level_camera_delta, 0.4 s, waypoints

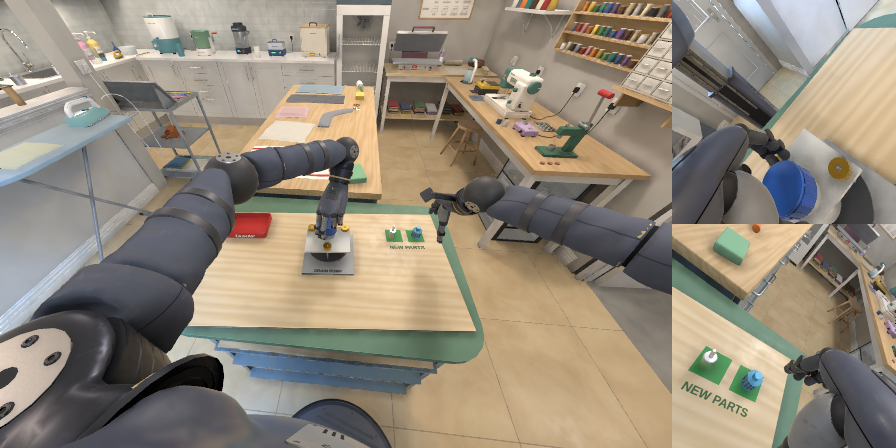R 301 481 467, 1 100 0, 14 0 99, 96, tips 15 -12 123, 21 106 124, 4 106 125, -13 107 122, -28 104 102. L -25 491 471, 0 100 0, 35 0 94, 67, tips 15 -6 124, 24 -87 125, 6 -88 125, -10 -40 66, -22 -39 60. Base. Head 22 46. Camera 649, 0 72 70, 100 0 0

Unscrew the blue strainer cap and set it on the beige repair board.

R500500500 L501500501500496500488t500491500i500508500m500509500r500500499l500500500 B500500500
